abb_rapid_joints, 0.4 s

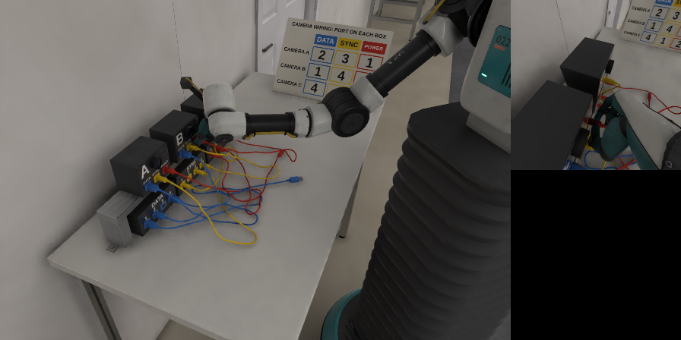R joints 39 9 59 -27 -94 137, 582 -426 118, 48 -16 -86, -66 -72 -24, 1, tips 16 35 106, 18 57 108, 6 45 63, -10 43 56, -22 42 51. Torso joints 452. Base. Camera 734 466 722, -27 -74 -62, -94 33 1
MoveAbsJ [38.5,8.6,58.8,-27.1,-93.6,137.1], vmax, fine, tool0;
g_MoveTo 1.4;
Set_thumb [16.5,34.9,106.4];
Set_index [18.3,57.5,108.3];
Set_middle [6.3,45.1,62.5];
Set_ring [-10.3,43.3,55.9];
Set_little [-21.6,41.6,50.8];
Set_torso [452.0];
Set_base [0.0,0.0,0.0];

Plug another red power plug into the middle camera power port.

MoveAbsJ [38.6,8.6,58.9,-27.0,-93.6,137.0], vmax, fine, tool0;
g_MoveTo 8.9;
Set_thumb [16.5,29.9,107.4];
Set_index [17.3,62.5,108.3];
Set_middle [6.3,45.2,62.4];
Set_ring [-10.4,43.6,55.5];
Set_little [-21.8,41.7,51.6];
